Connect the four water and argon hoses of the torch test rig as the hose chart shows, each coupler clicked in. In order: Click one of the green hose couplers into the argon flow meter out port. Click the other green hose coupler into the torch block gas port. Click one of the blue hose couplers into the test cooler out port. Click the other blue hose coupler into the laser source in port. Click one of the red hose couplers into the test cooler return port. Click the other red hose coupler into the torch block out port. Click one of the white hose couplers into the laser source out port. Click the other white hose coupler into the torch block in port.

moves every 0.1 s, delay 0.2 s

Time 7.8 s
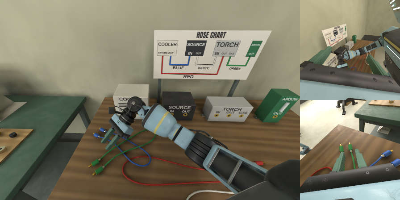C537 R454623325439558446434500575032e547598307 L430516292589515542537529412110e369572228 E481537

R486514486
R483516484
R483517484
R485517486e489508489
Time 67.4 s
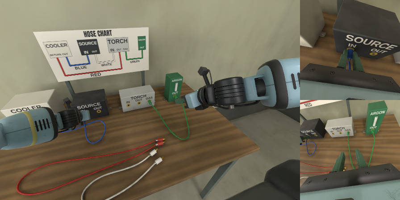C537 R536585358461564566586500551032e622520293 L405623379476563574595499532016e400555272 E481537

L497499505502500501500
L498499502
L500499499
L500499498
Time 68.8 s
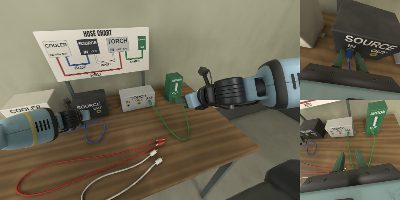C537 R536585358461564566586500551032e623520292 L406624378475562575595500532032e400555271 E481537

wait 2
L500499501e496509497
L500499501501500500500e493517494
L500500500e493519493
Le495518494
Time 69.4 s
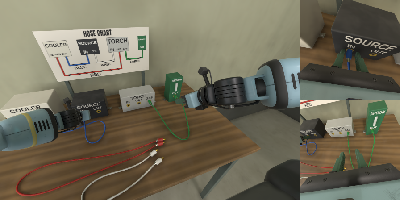C537 R536585358461564566586500551032e622520292 L406624378475562575595500532032e400557270 E481537

L500499501e496519494
Le497519494
L500499501501500501500e498519494
Le500518494
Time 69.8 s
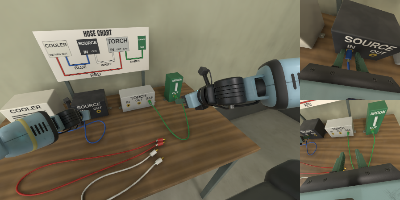C537 R536585358461564566586500551032e623520292 L406624378475562575595500532032e397565267 E481537

Le501519494
L499498500e502519494
L500500500e503519495
L500499501e504518496
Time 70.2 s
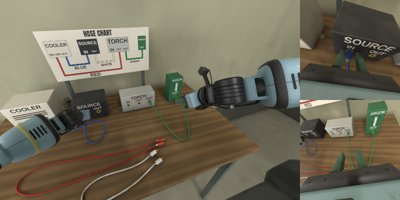C537 R536585358461564566586500551032e623520292 L406624378475561575595500532032e397573265 E481537

L500500501e505517496
Le503511497
hold
hold
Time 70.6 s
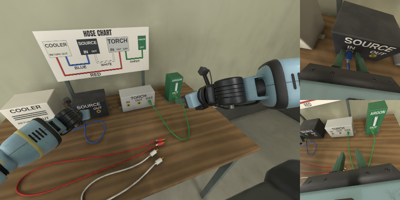C537 R536585358461564566586500551032e623520292 L406624378475562575595500532032e399581263 E481537

hold
hold
L502494493
L505487486
L512480478500502500500
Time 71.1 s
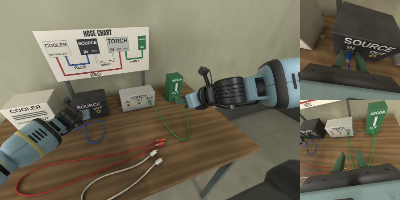C537 R536585357461564566586500551032e623520292 L406623378475562575595500532032e399582263 E481537

L520478472500506500500
L528482474500511500500
L534489480500516500500
L537496486500518500500
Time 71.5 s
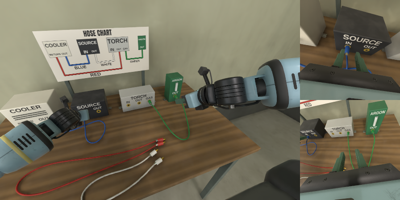C537 R536585357461564566586500551032e623520292 L411616369478561576596500528032e391581257 E481537

L537500490500519500500e494496496
L536502491500519499500e496495498
L534501491500519499500
L535502491500519500500
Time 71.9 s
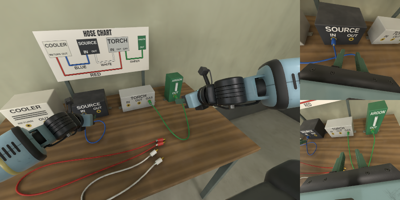C537 R536585357461564566586500551032e623520292 L426613363497561579600501503032e387580253 E481537

L535502491500518500500
L535502490500518500500
L535501490500519500500
L535502490500519499500
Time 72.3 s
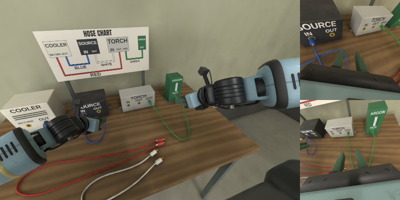C537 R536585358461564566586500551032e623520292 L441614359520561577597500475032e387579253 E481537

L534502490500518499500
L533502490500518500500
L533501490500518500500e506490511
L534502489500518500500
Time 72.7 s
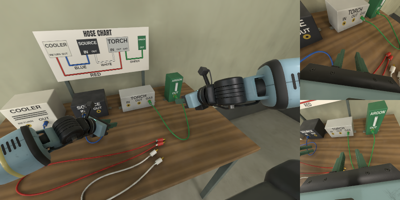C537 R536585358461564566586500551032e623520292 L457615355540561568586500449032e388576256 E481537

L533502489500518500500
L533502489500519500500
L532502489500518500500
L533502489500518500500
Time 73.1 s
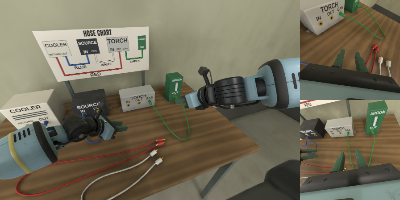C537 R536585357461564566586500551032e623520292 L472615350557561555569500428032e391573260 E481537

L533502489500519500500
L533502488500519500500
L533503488500518500500
L532507490500516500500
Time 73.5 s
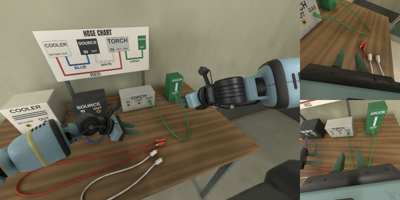C537 R536585357461564566586500551032e623520292 L486616345571561536546500411032e399576265 E481537

L529512492500514500500
L521515496500509500500
L511514500
L504510500
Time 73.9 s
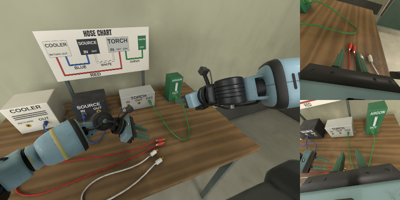C537 R536585357461564566586500551032e623520292 L500619340578561518522499403032e410581270 E481537

hold
hold
hold
hold
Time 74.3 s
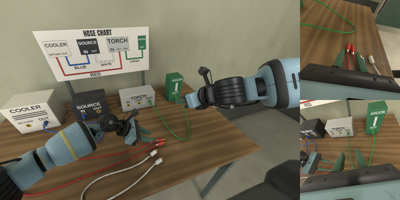C537 R536584357461564566586500551032e623520292 L503623340578560515520500402032e413583270 E481537

hold
hold
L499500501
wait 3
L502504502500497500500
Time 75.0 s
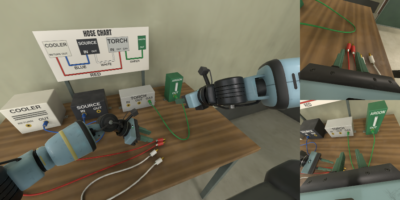C537 R536585357461564566586500551032e623520292 L503623341578560516520500402032e413583270 E481537

L504509504500494500500
L506513506501492500500
L506515506501492500500
L504514504500494500500
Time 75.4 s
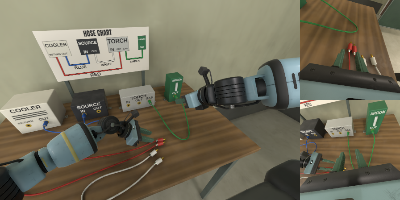C537 R536585357461564566586500551032e623520292 L504626342577560520526500403032e414584270 E481537

L502512503500496500500
L501512502
L501511502
L499507507
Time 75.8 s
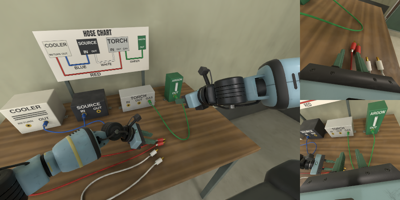C537 R536585357461564566586500551032e623520292 L505632344575561527533500406032e416586270 E481537

L497503512
L495501514
L496500513
L499500504
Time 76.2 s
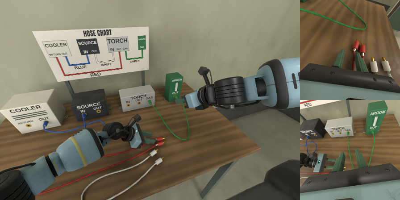C537 R536585357461564566586500551032e623520292 L505635347575560527533500406032e419588270 E481537

L503500495
L502500495
hold
hold
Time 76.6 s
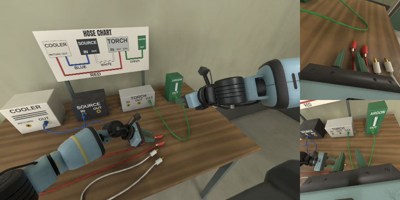C537 R536585357461564566586500551032e623520292 L505635348575560527533500406032e420588271 E481537

L506500501500502500500
L512500502500503500500
L516501502500504500500
L515501503500503501500
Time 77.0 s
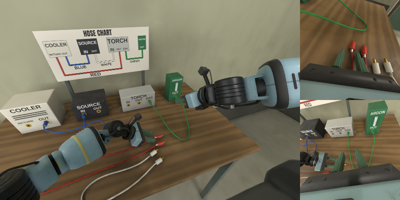C537 R536585357461564566586500551032e623520292 L506634348576560525532500405032e421588271 E481537

L513501503
L511500503
hold
L502500501
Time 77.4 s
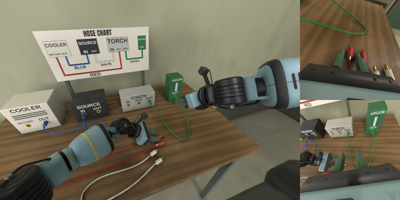C537 R536585357461564566586500551032e623520292 L512635349576561523528500404032e428588273 E481537

hold
hold
L500500500500500500468
hold
hold
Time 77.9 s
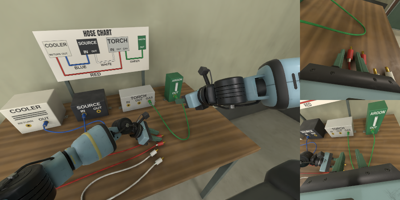C537 R536585357461564566586500551032e623520292 L514635350576561523528500404032e430588274 E481537

hold
hold
hold
L500491500
L499480500
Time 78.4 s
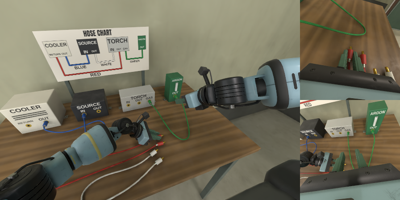C537 R536585357461564566586500551032e623520292 L514635350576561523528500404016e430588274 E481537

L493467500500499499500
L486462499500496499500
L470467498500492499500
L456478496500488499500
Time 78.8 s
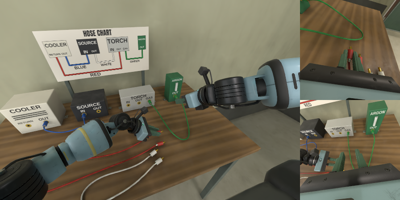C537 R536585357461564566586500551032e623520292 L512625350576560524530500405016e426584274 E481537

L448488496500485499500
L446494496499485499500e454485479
L445497496499485499500e458486477
L445498497500485500500
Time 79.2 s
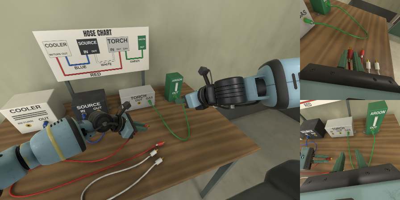C537 R536585357461564566586500551032e623520292 L492616348570560539548500412016e406577270 E481537

L445499496500484500500
L445497496500484500500
L444497496500485500500
L444498496500485499500
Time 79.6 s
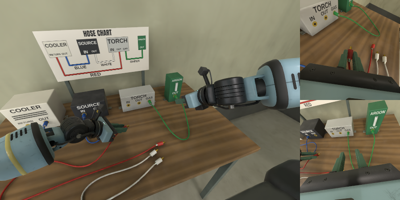C537 R536585358461564566586500551032e623520292 L468615347559560555568500427016e389572259 E481537

L445498496500484499500e477497471
L444498496500484500500e480496472
L444498497500484500500e483498472
L444499497500484500500e485500473
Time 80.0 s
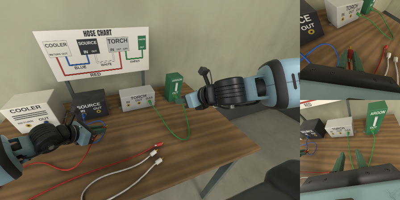C537 R536585357461564566586500551032e623520292 L443614345545559567583500445016e378570246 E481537

L443499496501484500500e487499474
L444500495500485500500
L443498496500485500500
L443501496500484501500
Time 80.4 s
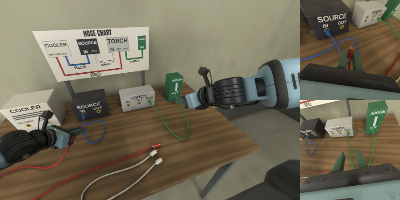C537 R536585358461564566586500551032e623520292 L418614343528558576594500466016e371570234 E481537

L443499497501484501500
L443499496501484500500e494496484
L442499495500484500500
L443499495500484500500
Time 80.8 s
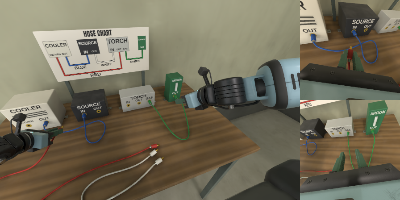C537 R536585358461564566586500551032e623520292 L393613342509558581599500489016e367570224 E481537

L443500495500484500500
L443501495500485501500
L443502498500485501500e499499499
L446507502500485500500e501500506
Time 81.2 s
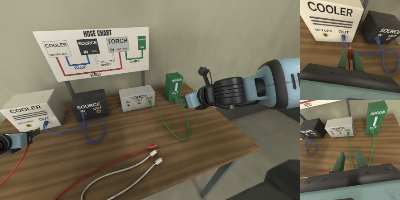C537 R536585358461564566586500551032e623520292 L368613339489558581599500513016e366569219 E481537

L458516512499490500500
L473524520498494500500
L485524519498497500500
L494517514498499500500
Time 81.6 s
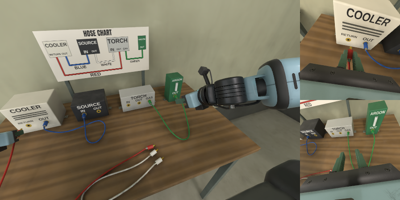C537 R536584357461564566586500551032e623520292 L348618342476559577595500530016e366569222 E481537

L498508507
hold
hold
L501501501
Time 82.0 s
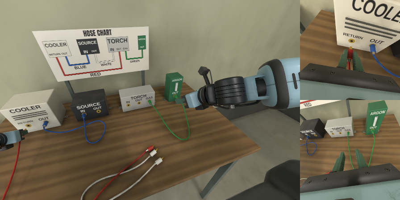C537 R536584357461564566586500551032e623520292 L345624346474560575595500532016e370572230 E481537

hold
hold
hold
hold
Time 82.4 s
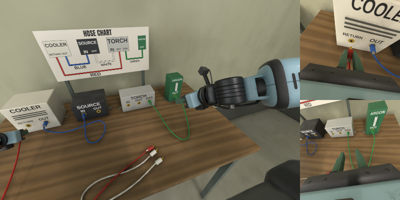C537 R536584357461564566586500551032e623520292 L345624347474560575595500532016e370572231 E481537

hold
hold
hold
hold
